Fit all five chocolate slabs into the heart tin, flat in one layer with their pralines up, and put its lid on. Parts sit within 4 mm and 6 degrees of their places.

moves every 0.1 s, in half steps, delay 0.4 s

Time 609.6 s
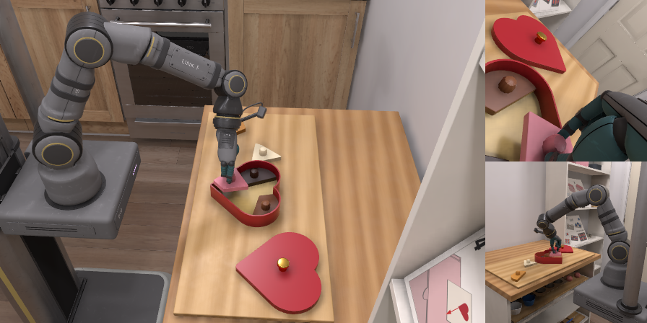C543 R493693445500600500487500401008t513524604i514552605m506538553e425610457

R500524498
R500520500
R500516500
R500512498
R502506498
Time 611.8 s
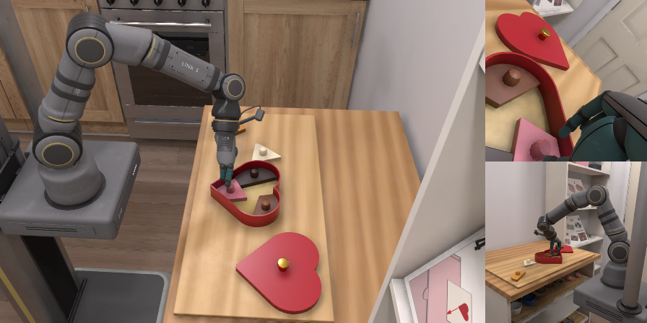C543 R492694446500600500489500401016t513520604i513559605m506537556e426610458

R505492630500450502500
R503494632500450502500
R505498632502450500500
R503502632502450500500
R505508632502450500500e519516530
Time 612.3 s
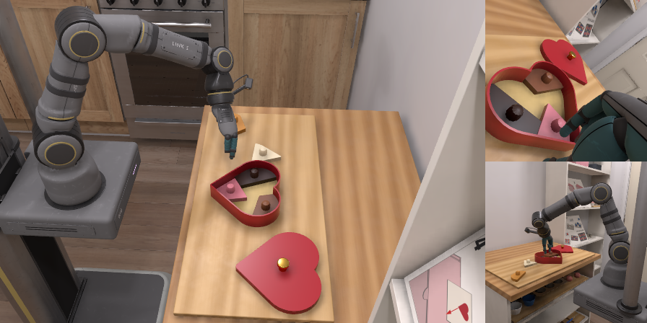C543 R493687466500600499520499402018t513518605i513560605m506536562e421608460

R505512630502450500500
R505520622502450500500
R505526608502450500500
R502528586500450500500
R502526562500448500500
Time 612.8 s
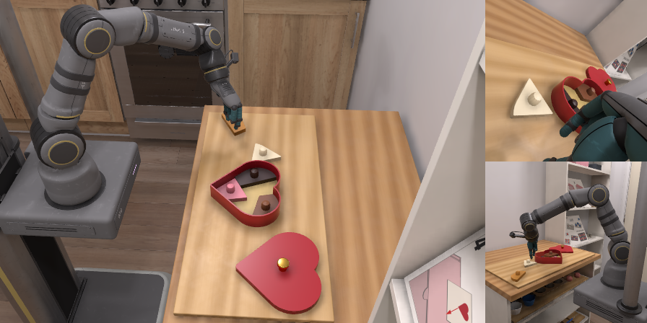C543 R494688494500600499553500415018t513518605i513560605m506536562e422610466

R501518536502440500500
R500510516502432500500
R502504502502420500500
R500502498502412500500
R500502496502406500500
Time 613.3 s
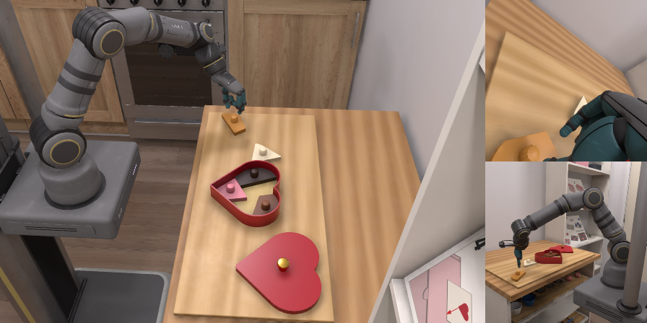C543 R495693513500600499580500440018t513518605i513560605m506536562e426614472

R500500496502406500500
R500500496500404500500
R500502498500404500500
R502502498500404500500
R502502498502404500500
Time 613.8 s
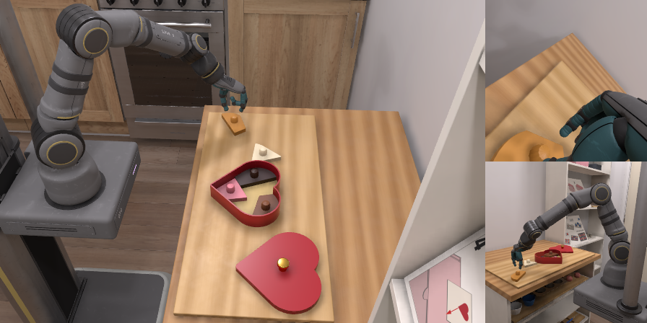C543 R494694515499600500600501495018t513518605i513560605m506536562e421609465

R504500498502404500500e573536394
R504498500502404500500
R504494500504402500500
R504494498504402500500
R502496496504402500500
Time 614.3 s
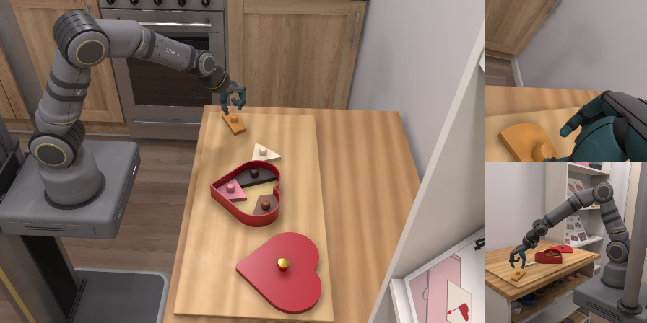C543 R494695514499600498581502559018t513518605i513560605m506536562e423608455

R502498496502404500500
R500500498502404500500
R500502500500406500500
R500504498500416500500
R500504500500432500500
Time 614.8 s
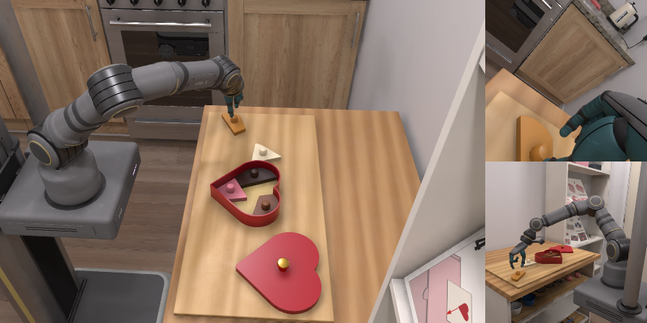C543 R495695514500600499524500597018t513518605i513560605m506536562e441623433

R500502498500458500500
hold
hold
hold
hold
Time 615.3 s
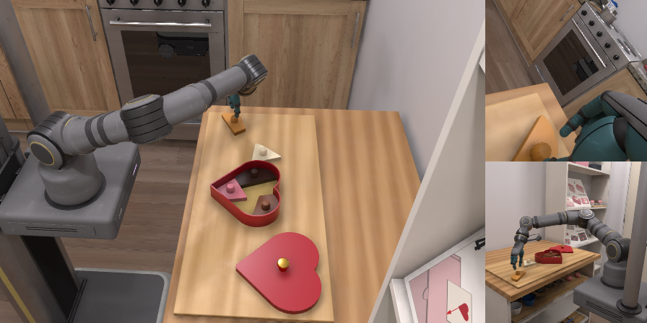C543 R495695514500600500465500594018t513518605i513560605m506536562e453640433

hold
hold
R498498500
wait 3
R500502500500488500500
R500506498500476500500
R500508500500470502500
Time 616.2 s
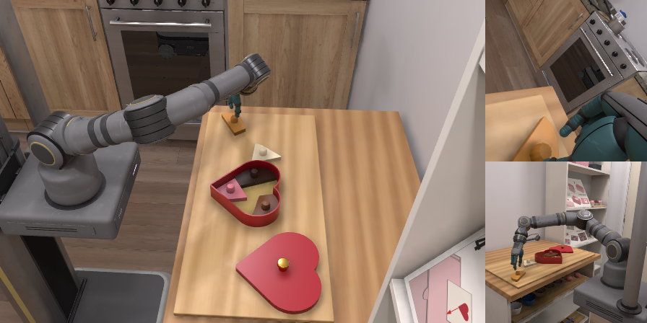C543 R495695515500600500461500592018t513518605i513560605m506536562e454642435

R500510498500472502500
R500514498
R500522498
R500530500
R500532500
R500524498
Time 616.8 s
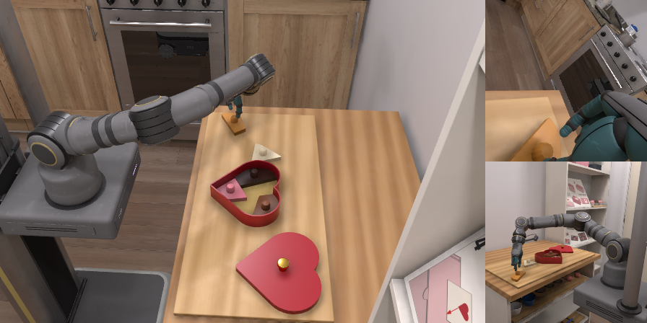C543 R494697515500600500449500586018t513518605i513560605m506536562e456645438

R500512498
hold
hold
hold
Rt500507500i500495500
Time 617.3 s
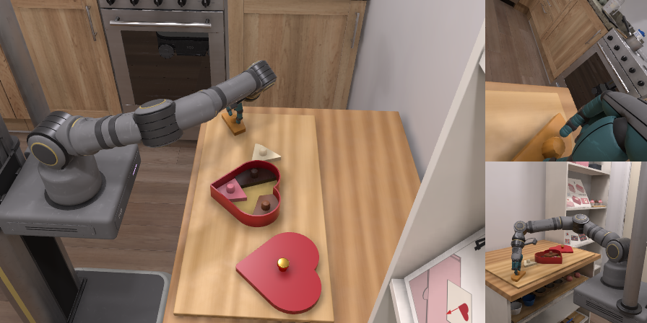C543 R495702515499600500445500584018t513518605i513560605m506536562e457647439

hold
Rt500506500i500495500
Rt500502500i500499500
Rt501505499i501495499
Rt501509497i502491497m500500498
Rt501511497i502489497m500500497
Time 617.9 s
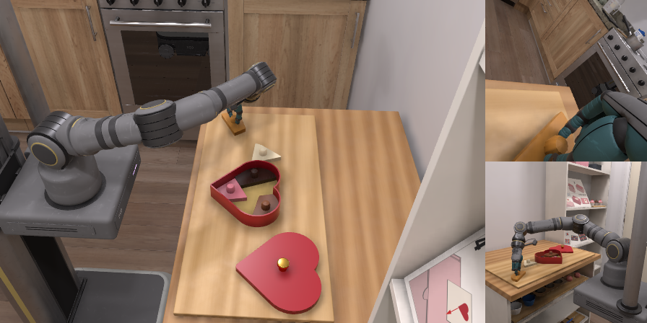C543 R495703515500600500446500584010t513523605i513556605m506536562e457648439

Ri501490497
R500496498m500500497
R500490498
R500474498m500500497e498496498
R498454500e496490500
R502438490500504500500
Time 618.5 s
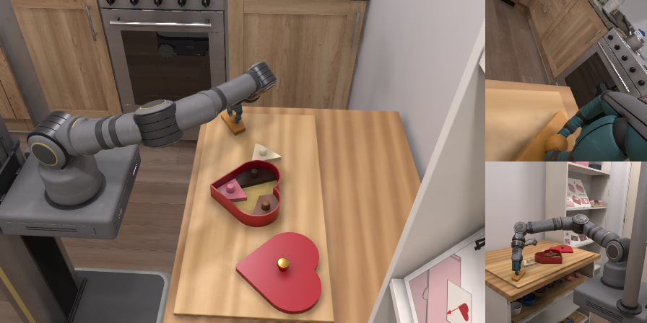C543 R495703515500600500446500584007t513525605i513554605m506537559e457648439

R505428474500514500500t501511497m500500498
R513436450500526500500
R518452426500538500500
R524472401500546500500m500501498
R529480385500550500500
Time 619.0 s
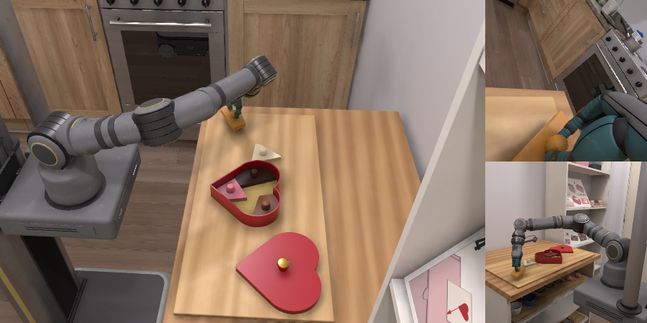C543 R494697514500600500446500584007t513525605i513554605m506537556e457646438

R531486375500550500500
R533488371500550500500
R533494371500550500500e444486429
R533498371500550500500
R533502371500550500500
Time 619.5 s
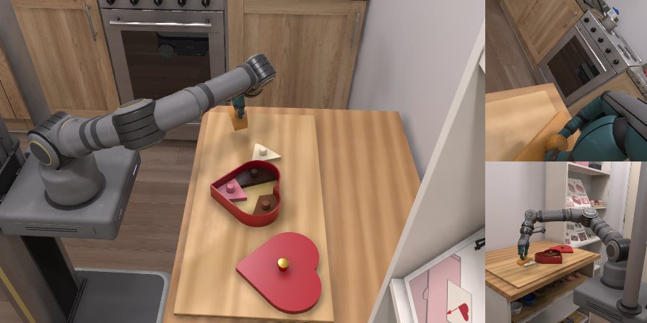C543 R498688499500600500469500595008t513526605i513554605m506537553e449638426

R533506371500550500500
R533508375498550500500
R529508385498550500500
R524508405498550500500
R518508426500550500500
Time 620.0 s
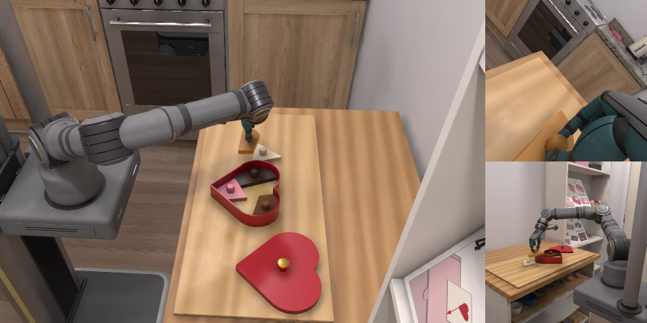C543 R505686473500600500505500600008t513526605i513554605m506538553e438635411

R513506452500552500500
R507504474500558500500
R504504490500566500500
R500504498500574500500
R500504498500572500500
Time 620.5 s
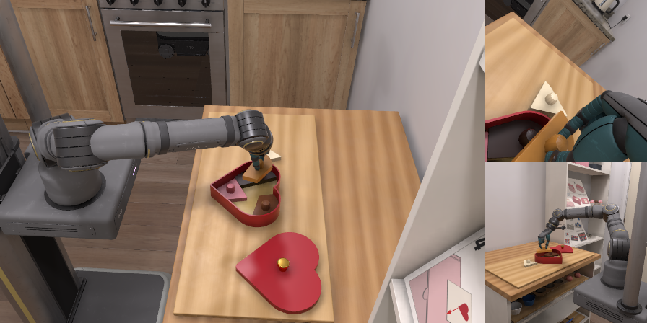C543 R511688451500600500540500592008t513526605i513554605m506538553e429632405

R500504500500564500500
R500502500500546498500
hold
hold
R500500498500502500500
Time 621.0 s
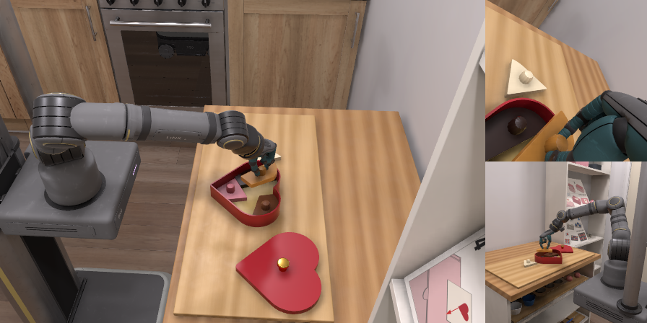C543 R512689447500600500577500564008t513526605i513554605m506538553e421621411

hold
hold
R500498500
hold
R502498502
hold
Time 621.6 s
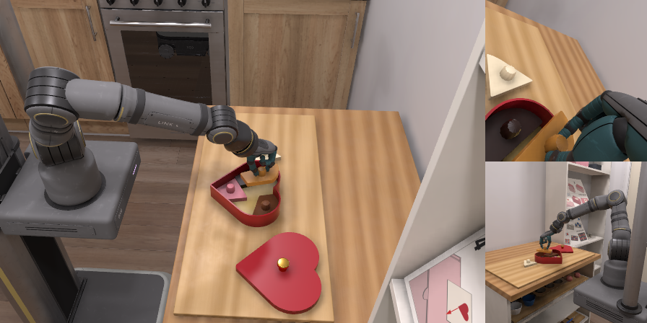C543 R512690447500600500588500547008t513526605i513554605m506538553e418615418

R500500502
hold
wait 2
R500508498500502500500
R498516498500504500500
R500528498
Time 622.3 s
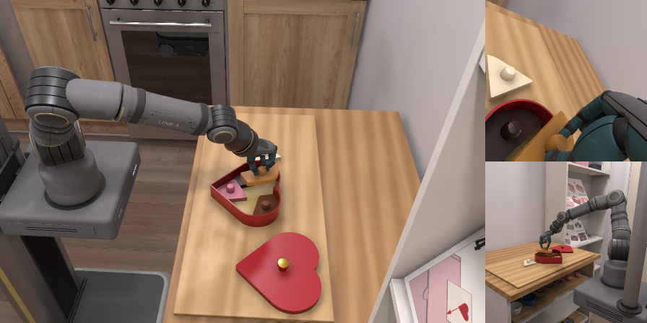C543 R512690448500600500588500547008t513526605i513554605m506538553e418615418

R502532498
R504532498
R504528498
R504526500
R502526500
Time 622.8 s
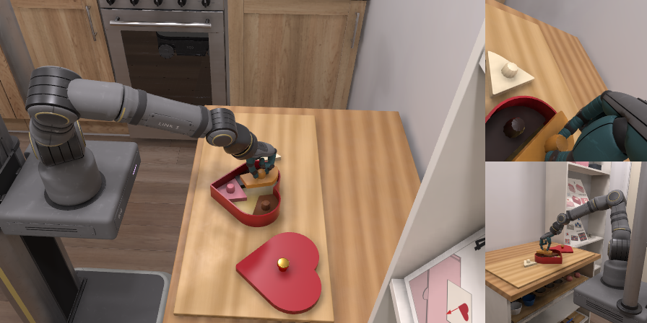C543 R512693447500600500589500545008t513526605i513554605m506538553e419615418

R500524500
R500520498
R500514498
R500510500
R498506500
